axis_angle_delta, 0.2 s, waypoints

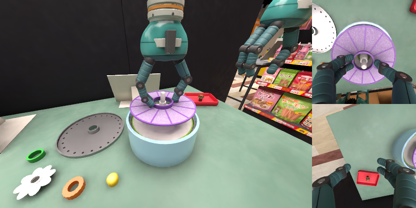R 417 -331 195, 0 0 -100, 0 100 0, 62, tips 0 -40 146, 12 39 147, -12 39 147. L 416 -76 136, 0 -1 -100, 0 -100 1, 46, tips 0 32 145, 12 -31 146, -12 -31 146. Base. Head -11 30. Camera 196 -17 251, 85 -16 -50, -19 -98 0

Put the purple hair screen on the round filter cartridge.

right gripper: 6.3; thumb: 0.0 0.0 0.0; index: 0.0 0.0 0.0; middle: 0.0 0.1 0.0
left position: 0.0 0.0 -2.3; rotation: -0.47 -0.86 0.22 0.1; gripper: 3.2; thumb: 0.0 -1.1 -0.2; index: 0.0 0.8 -0.1; middle: 0.0 0.8 -0.1
base: 0.0 0.0 0.0
head: 0.1 -0.1
